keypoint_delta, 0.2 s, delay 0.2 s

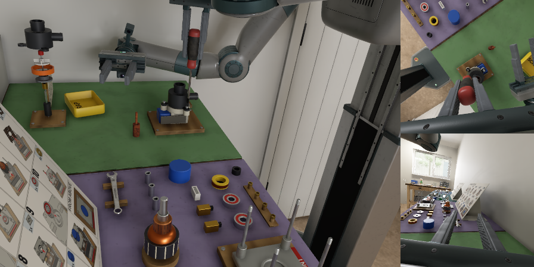R -186 330 851, 5 0 -100, -100 0 -5, 50. L 6 259 899, 0 100 0, -99 0 13, 29. Base. Camera 484, 5 48 88, 100 -10 0

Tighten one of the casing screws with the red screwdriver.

R500500500 L500513499529499497471500505 B500500500
